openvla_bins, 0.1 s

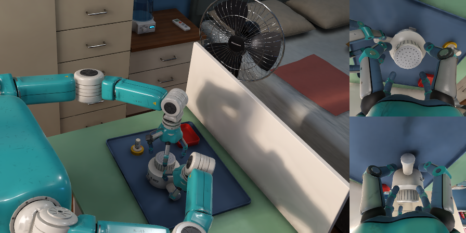R 6 224 1557, -32 38 87, -86 -50 -10, 61, tips 0 -37 123, 37 0 123, 0 37 123, -37 0 123. L -28 122 1583, -13 78 62, -99 -15 -3, 86, tips 0 50 124, 50 0 123, 0 -50 123, -50 0 123. Base. Camera 2002, 12 -78 -62

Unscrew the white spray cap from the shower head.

128 129 130 128 128 128 119 128 130 128 126 128 128 128 126 128 130 128 128 128 130 129 128 128 128 168 128 125 128 126 128 128 128 130 128 130 128 128 128 128 128
